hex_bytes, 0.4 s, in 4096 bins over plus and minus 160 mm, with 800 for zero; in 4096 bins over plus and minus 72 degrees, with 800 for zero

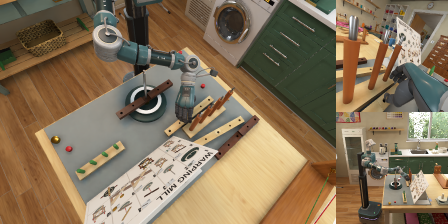R 157 661 287, 22 90 -39, -32 -31 -90, 42, tips 15 19 125, 21 75 126, 4 75 125, -13 76 122, -28 78 109. Base. Camera 726, 8 91 41, 100 -9 0

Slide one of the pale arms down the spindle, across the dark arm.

7D77D086E80280D807902800800800800800800800800800800800800800800800800800800
